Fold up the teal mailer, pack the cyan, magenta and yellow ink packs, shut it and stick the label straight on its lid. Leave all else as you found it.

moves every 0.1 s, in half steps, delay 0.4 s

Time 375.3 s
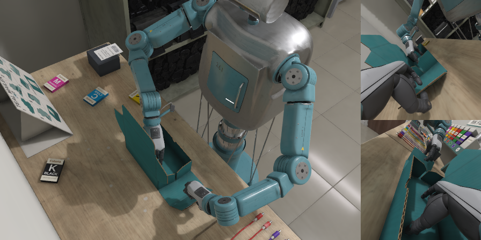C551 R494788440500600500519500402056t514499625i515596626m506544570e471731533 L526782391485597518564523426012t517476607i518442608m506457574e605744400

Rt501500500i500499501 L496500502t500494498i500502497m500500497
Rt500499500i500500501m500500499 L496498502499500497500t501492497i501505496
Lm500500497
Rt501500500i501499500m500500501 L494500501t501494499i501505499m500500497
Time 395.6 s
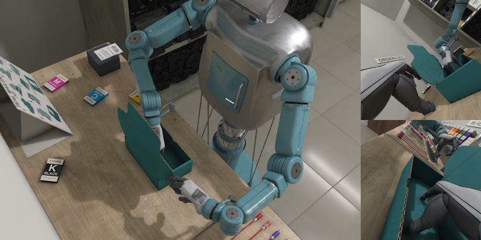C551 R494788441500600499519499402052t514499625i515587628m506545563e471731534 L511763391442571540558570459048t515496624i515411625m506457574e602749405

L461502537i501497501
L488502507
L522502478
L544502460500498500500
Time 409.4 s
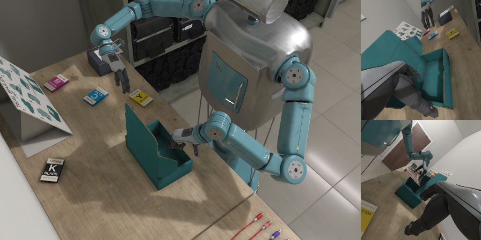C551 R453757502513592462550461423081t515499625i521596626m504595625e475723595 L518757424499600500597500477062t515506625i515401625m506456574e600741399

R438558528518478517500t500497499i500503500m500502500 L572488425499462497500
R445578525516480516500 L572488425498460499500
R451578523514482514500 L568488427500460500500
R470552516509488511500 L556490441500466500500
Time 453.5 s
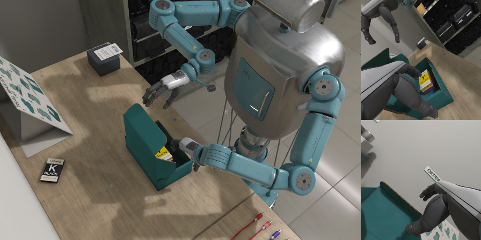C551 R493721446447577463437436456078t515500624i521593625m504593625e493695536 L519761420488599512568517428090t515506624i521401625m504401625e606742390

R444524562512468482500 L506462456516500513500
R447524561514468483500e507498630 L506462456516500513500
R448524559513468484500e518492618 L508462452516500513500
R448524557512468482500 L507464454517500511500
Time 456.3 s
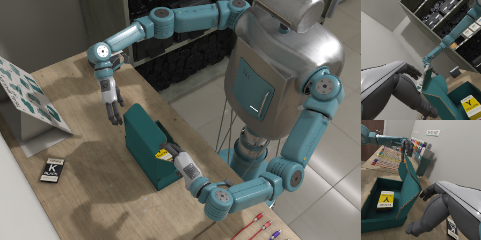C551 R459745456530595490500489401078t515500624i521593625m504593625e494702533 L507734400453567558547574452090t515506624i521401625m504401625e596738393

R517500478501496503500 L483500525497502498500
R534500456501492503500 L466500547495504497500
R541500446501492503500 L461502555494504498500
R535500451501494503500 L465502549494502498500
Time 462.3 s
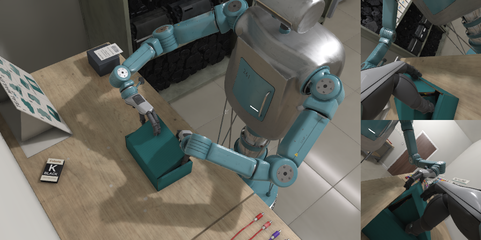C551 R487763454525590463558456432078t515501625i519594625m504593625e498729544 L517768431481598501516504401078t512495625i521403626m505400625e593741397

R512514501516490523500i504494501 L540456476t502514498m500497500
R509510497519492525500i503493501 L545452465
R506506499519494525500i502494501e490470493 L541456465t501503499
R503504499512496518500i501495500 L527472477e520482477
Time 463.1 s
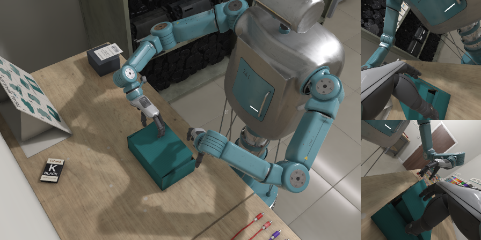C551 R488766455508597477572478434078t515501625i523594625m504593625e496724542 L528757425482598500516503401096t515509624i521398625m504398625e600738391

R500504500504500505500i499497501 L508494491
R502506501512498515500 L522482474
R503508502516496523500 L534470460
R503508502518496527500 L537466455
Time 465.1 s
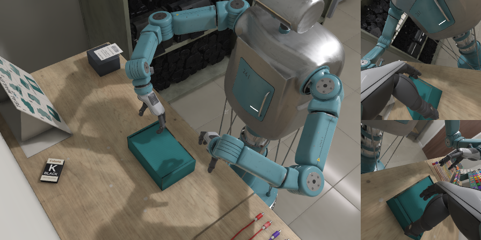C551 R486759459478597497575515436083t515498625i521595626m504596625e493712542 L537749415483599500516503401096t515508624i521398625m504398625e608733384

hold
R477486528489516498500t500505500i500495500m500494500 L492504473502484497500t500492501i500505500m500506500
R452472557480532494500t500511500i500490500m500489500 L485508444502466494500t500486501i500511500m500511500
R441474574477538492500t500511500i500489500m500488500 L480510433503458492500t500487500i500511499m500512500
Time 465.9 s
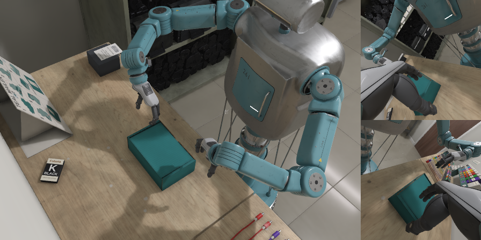C551 R480755466480598491566506425068t515505625i521588626m504588625e492712551 L535750408486599498531503405077t515498625i521407626m504406625e609733383

R445500572477538492500t500509500i500494500m500495500e530502580 L481510432502458494500t500498500i500502500m500501500
R443502570477538492500i500497500 L481512432502458494500t501486498i500509499m500505499
R444502569476538493500t500508498i500492498m500496499 L481512432503458492500t500498500i500504500m500503500
R443502570476538493500t500501500i500497500m500497500 L480510433503456492500t500492498i500507499m500505499
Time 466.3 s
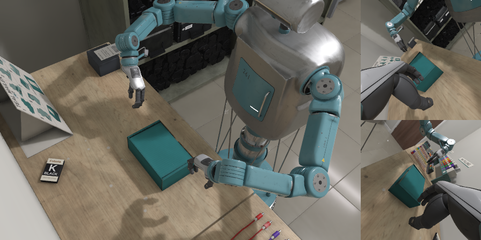C551 R468753481481596480543489410041t515517625i521573626m504573625e496714571 L531753394492600499559504419048t515484625i521421625m504421625e611731382

R443502570478538493500t500504499i500498499m500499499 L481510439502460494500t499504500i500499500m500501500
R443500570478538493500t501514497i500493498m500496499 L488508461502476497500
R444502569477538494500t500501500i501500500m500499500 Lt500504501m500500501
R444502569476538493500t500505499i500497500m500497500 L498500499499498502500
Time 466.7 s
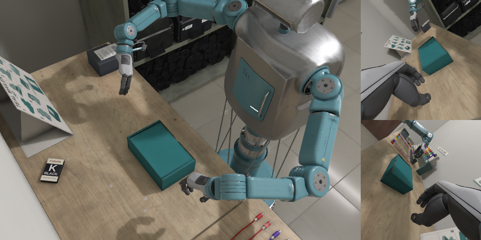C551 R456753495480593468516471406024t515527624i521565625m504567625e502715587 L527755379498600499581501441033t516476624i521429625m504427625e610730382

R444504569476538493500t499493502i500505502m500502501
R444508569476538493500i500504501
R444514569478538493500
R444514569478538493500
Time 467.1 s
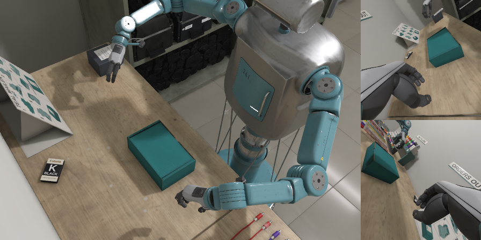C551 R444753509474588460488456411016t516532623i521562624m504564625e509715597 L525756372500600501589500454036t515478624i521428625m504427625e608728382

R449514562478536493500e517532507
R469510539486524496500e513532502
Re509518501
R499498502
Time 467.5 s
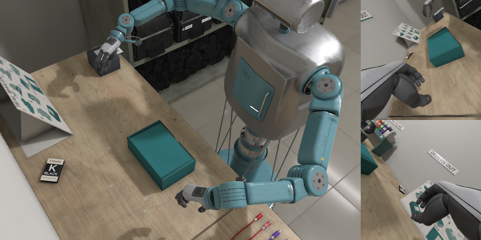C551 R432755524467582453463443427023t515528624i521566625m504566625e514716602 L525756372500600500589501455036t515479624i521428625m504428626e609728382

hold
hold
hold
hold
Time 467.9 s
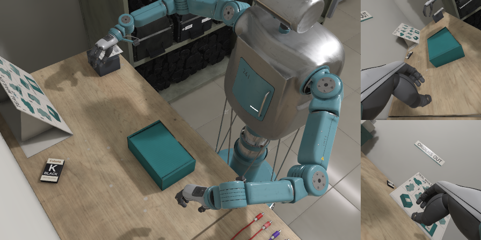C551 R426757531462579451451439438024t515527625i521566625m504566625e516721602 L525756372500600500589501455036t515479624i521428625m504428626e609728382

R501500498
hold
R501500498
hold
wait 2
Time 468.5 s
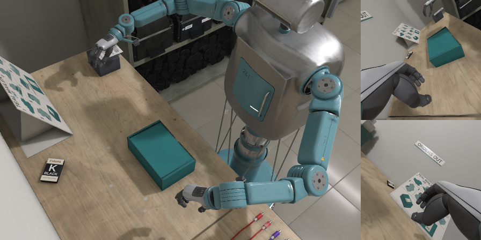C551 R426756531462579452452439438024t515527625i521566625m504566625e516721603 L525756372500600500589500455036t515479624i521428625m504428626e609728382

B498500495
B493499482
B486498465
B480498450
B477498441
B477499439
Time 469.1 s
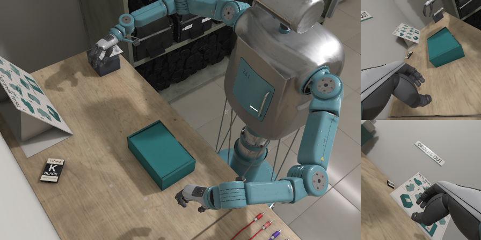C551 R427756531462579452451439438024t515527625i521566625m504566625e517721603 L524756373500600500589500454036t515479624i521428625m504428626e608728382

L501500498 B479499445
B483499457
B490499474
R498502499500500500500
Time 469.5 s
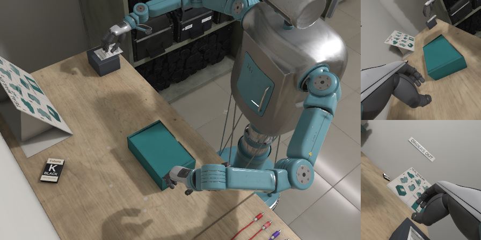C551 R438756561456579457443439445024t515527625i521566625m504566625e537721620 L513756391500600500582500442036t515479624i521428625m504428626e597728388

hold
hold
hold
hold
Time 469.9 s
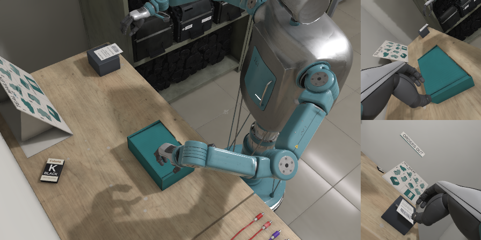C551 R454756588450579463437438453024t515527625i521566625m504566625e559721633 L505756409500600500573500432036t515479624i521428625m504428626e588728395

hold
hold
R496518495491498513500
R492536494482500524500e512604460
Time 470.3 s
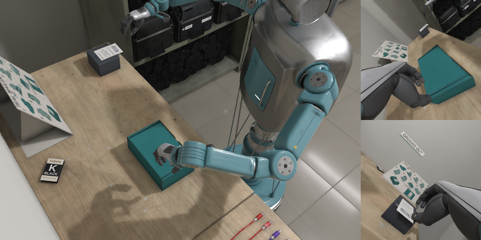C551 R453757588451579463437438453024t515527625i521566625m504566625e559721632 L504756409500600500573500432036t515479624i521428625m504428626e588728395

R489550498478502529500e513628437
R490548501478502529500e506618422
R489546498481500528500e492596415
R487542491483500525500e479568416
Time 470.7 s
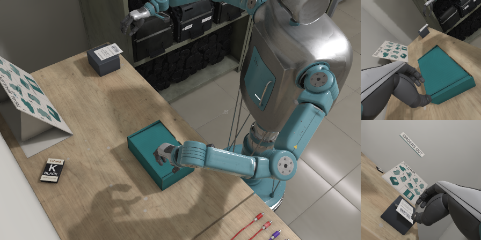C551 R452757587448576461439435454024t515527625i521566625m504566625e559725631 L504756409500600500573501432036t515479624i521428625m504428626e588728395

R478532486488500518500e466540425
R475524481491502511500e460518437
R471516476494500506500e459502453
R468510476e460490466
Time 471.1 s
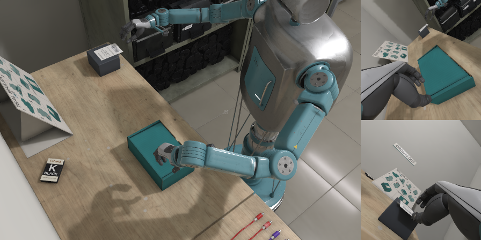C551 R450766587434558451454418466024t515527625i521566625m504566625e560749617 L504756409500600500573500432036t515479624i521428625m504428626e588728395

R478506486e475492481
R491500496e490494493
hold
hold
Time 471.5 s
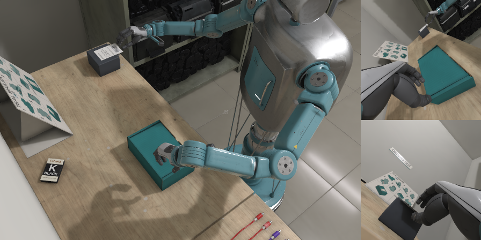C551 R445771582429547447462412472024t515527625i521566625m504566625e553754603 L504756409500600500573500432036t515479624i521428625m504428626e588728395

hold
Rt500507500i500495500m500495500
hold
Rt500506500i500494500m500495500
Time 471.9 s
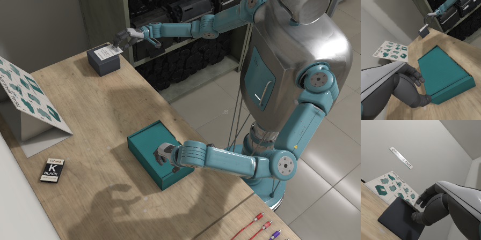C551 R442772581429547447462412472024t515527625i521566625m504566625e549752600 L504756409500600500573501432036t515479624i521428625m504428626e588728395

Rt500505500i500494500m500495500
Rt500505500i500494500m500495500
Rt500505500i500494500m500495500
Rt500505500i500494500m500494500
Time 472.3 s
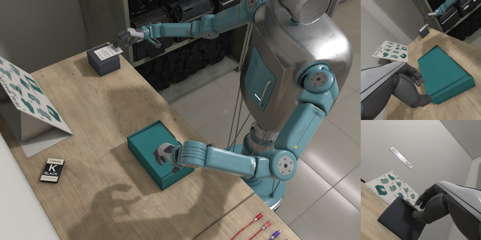C551 R442772581429547447462412472014t515533625i521562626m504562625e549752600 L504756409500600500573500432036t515479624i521428625m504428626e588728395

Rt500505500i500494500m500494500
Rt500504499i500497499m500499499
Rt501509496i499495497m500499498
Rt501514494i499493496m500498497
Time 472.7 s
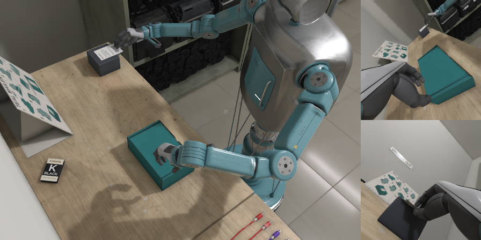C551 R442772581429547447462412472002t515538625i521555626m504556626e549752600 L504756409500600500573500432036t515479624i521428625m504428626e588728395

Rt501513495i499491496m500496498
Ri499490496
Rt501511496
hold
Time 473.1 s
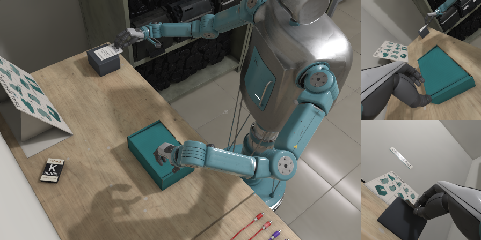C551 R442772581429547447462412472000t515541624i521554626m504554625e549752601 L504756409500600500573500432036t515479624i521428625m504428626e588728395

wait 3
R503488502
R508472506
R512456511
R514444512
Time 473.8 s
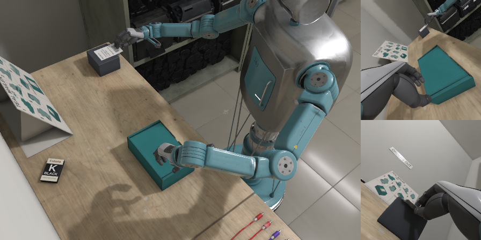C551 R442772580429547447462412472000t515542624i521554625m504554625e549752600 L504756409500600500573501432036t515479624i521428625m504428626e588728395

R517434511
R522426514
R527416521
R529414522
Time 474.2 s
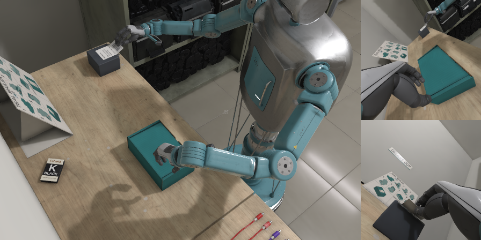C551 R443767582429547447462412472000t515542624i521553625m504554625e552753604 L504756409500600500573500432036t515479624i521428625m504428626e588728395

R520444513
R507480504
hold
hold
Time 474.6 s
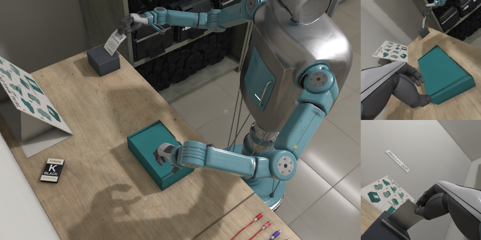C551 R447752585429547448462412472000t515542624i521553625m504554625e559751613 L504756409500600500573501432036t515479624i521428625m504428626e588728395

hold
R514502457
R529504413
R535504394
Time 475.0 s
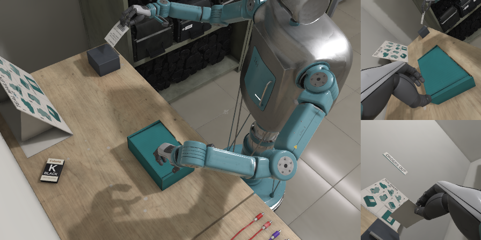C551 R450745587429547447462412472000t515542624i521553625m504554625e562748618 L504756409500600500573500432036t515479624i521428625m504428626e588728395

R534502395
R534504395
R536504396
R536504396
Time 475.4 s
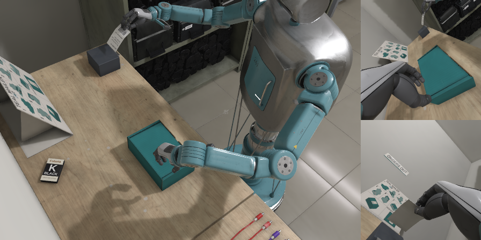C551 R453745578429547447462412472000t515542624i521553625m504554625e565751617 L504756409500600500573500432036t515479624i521428625m504428626e588728395

R536504396
R534502395e472482503
R533502397e463484494
R533502397e462492482
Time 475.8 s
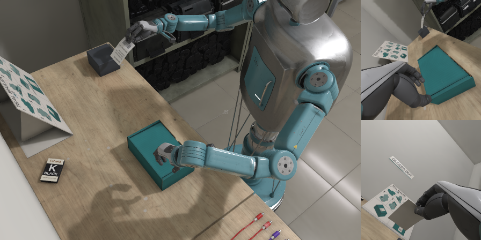C551 R460745556429547447462412472000t515542624i521553625m504554625e568754615 L504756409500600500573500432036t515479624i521428625m504428626e588728395

R534502395e461500469
R536500396e462510456
R536500396e466518446
R534500395e468522436
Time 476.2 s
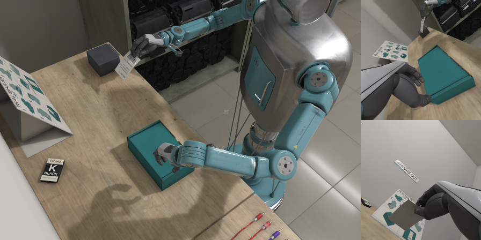C551 R467746534429547447462412473000t515542624i521553625m504554625e562751615 L504756409500600500573500432036t515479624i521428625m504428626e588728395

R534500395t502510497m501495498e474524427
R536500396e480526422
R536500396e485526415
R534500395e490524411
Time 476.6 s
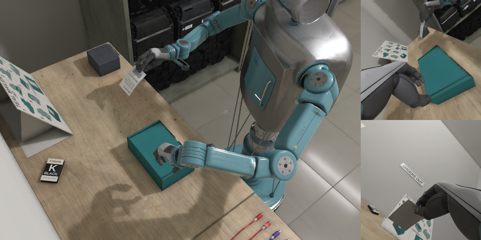C551 R475746512429547447462412473000t515542624i521553625m504554625e555753606 L504756409500600500573500432036t515479624i521428625m504428626e588728395

R533500397e495520407
R536502396500498500500e500516406
R536506396e506514405
R536508396e511510404
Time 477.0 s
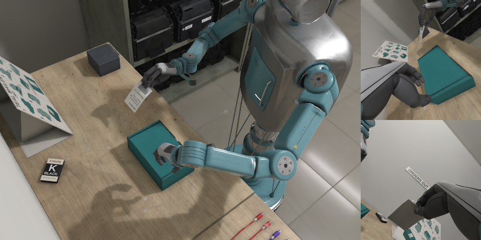C551 R482746490429547447462412472000t515542624i521553625m505554625e550758590 L504756409500600500573500432036t515479624i521428625m504428626e588728395

R533508397e517504403
R533508397
R533508404e512486414
R521506440e501486448
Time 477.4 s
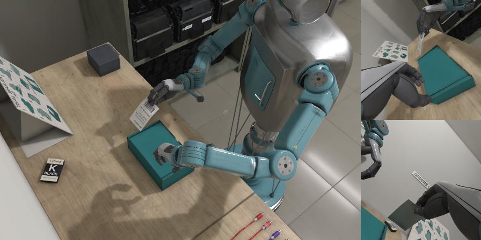C551 R489747468429547447463412472000t515542624i521553625m505554625e550762570 L504756409500600500573500432036t515479624i521428625m504428626e588728395

R507502478
hold
hold
hold
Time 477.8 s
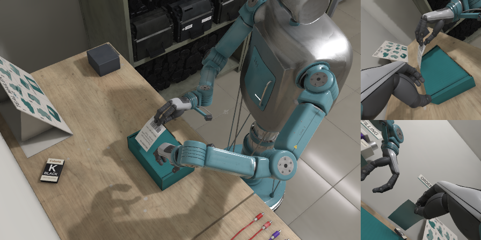C551 R496749446429547447463412472000t515542624i521553625m505554625e553761550 L504756409500600500573500432036t515479624i521428625m504428626e588728395

R503516502499500497500e497498505 L498500503
R506530506498502496500e494498508 L493502507
R507530507e498502511 L484506521
R509524508e503506509 L476510529
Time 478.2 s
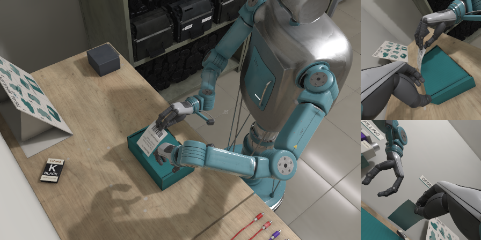C551 R497749444429547447463412472000t515542624i521553625m505554625e553761548 L504756409500600500573500432036t515479624i521428625m504428626e588728395

R509520508 L472512534
R511518509 L470514538498502499500
R513522509 L468518544
R513526509 L468518548500500500500
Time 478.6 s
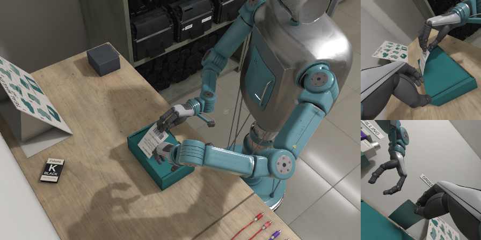C551 R498753445430547447461412473000t515542624i521553625m505554625e553761549 L503757411500600500573501432036t515479624i521428625m504428626e586728396

R507520507 L479512532
L492504512
hold
R501500498
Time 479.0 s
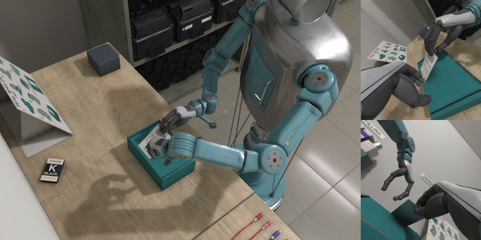C551 R501757446430547447461412473000t515542624i521553625m505554625e554762551 L496760419500600500573500431036t515479624i521428625m504428626e580729401

hold
R502504501 L492504512
R503514502 L480510530
R504522505 L469514547
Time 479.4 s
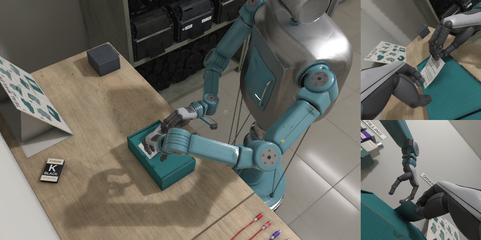C551 R502760447430547447461412473000t515542624i521553625m505554625e555763552 L494761423500600500573500432036t515479624i521428625m504428626e578730404

R506524506t502510496i499492497m500495497 L466516552
R505520503 L471518543
R503512502 L484522528
R500506500 L493526514
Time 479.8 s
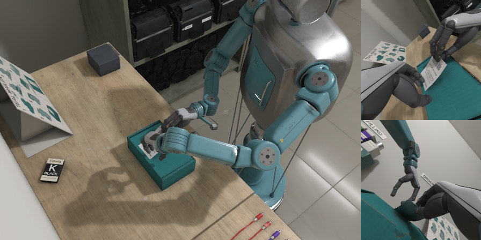C551 R502761447430547447461412473000t515542624i521553625m505554625e556764552 L492762425500600500573500432036t515479624i521428625m504428626e576730405

R500504500 L497528508
L497522505
hold
L499516502
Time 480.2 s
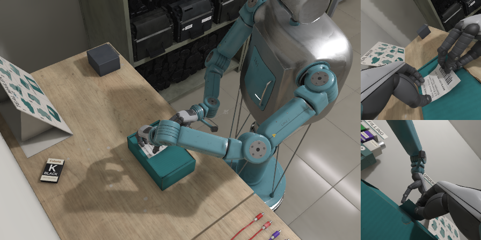C551 R503765448430547447461412473000t515542624i520553625m505553625e557764553 L486766434500600500573500432036t515479624i521428625m504428626e571730412

R498500499 Lt500497500m500498501
Lm499497501
Rt502509497i500493497m500497498 L502512501t500496500
Rt502508498i500494498 L503502499t500495500i500500501m500496501
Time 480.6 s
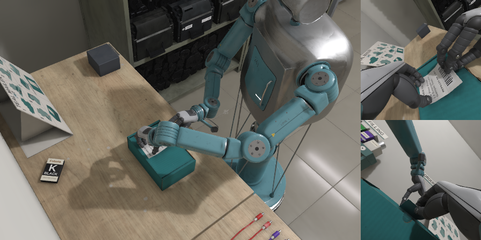C551 R503766448430547447461412473000t515542624i520553625m505553624e557764553 L486769435500600500573500432037t515481624i521428625m504429625e571731413

Rt502506498i500495498 L504490501
Rm500498499 L512484508m500496501
Rt501505498i500495498 L521484516t500501500m500499500
R500500500 L527494521m500501500
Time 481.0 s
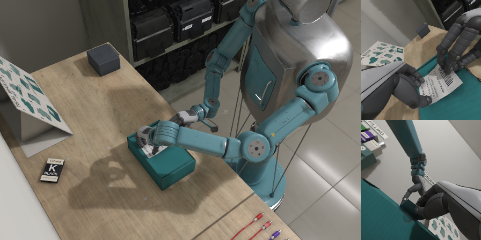C551 R503766448430547447461412473000t515542624i521553625m505553624e557764553 L486769435500600500573500432037t515481625i521428625m504430625e571731413

R498500499i500496498 L528502519m500502500
R497500498t501505499i499496499 L518512512
R497500498 L507520504
R495500497t501504499m500499500 L502522501
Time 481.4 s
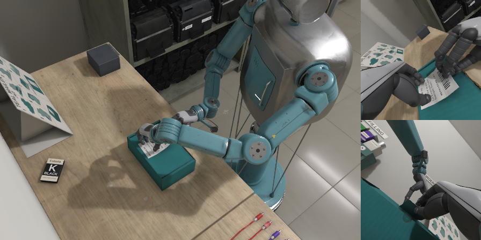C551 R503766448430547447461412473000t515542624i521553625m505553624e557765553 L488766437500600500573500432035t515477625i521428626m504426626e573732411

L500522500
R499498497t501505498 L500522500
Li500499499
hold
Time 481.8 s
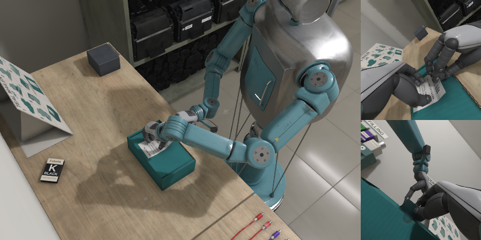C551 R502766448430547447461412473000t515541624i521553626m505553624e557764553 L492768440500600500573500432036t515478625i521428626m504427626e576735410

hold
hold
R500498500t501504499i500498499
R500496500t501500500i501500500m500499500 Lt500498500m500498501
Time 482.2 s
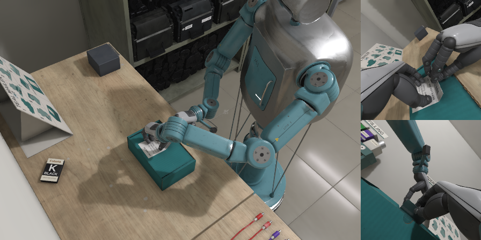C551 R502766447430547447461412473000t515540624i521552625m505553625e557764552 L491769440499600500573501432036t515480625i521429625m504428625e576736410

R500494500t500499500i500501500m500501500
R498494499t500499500i500502500m500503500 Lt500497500
R498494499t500499499i499503500m500504500 Lt500497499
R500494500t500499499i500504500m500504500 Lm500498501
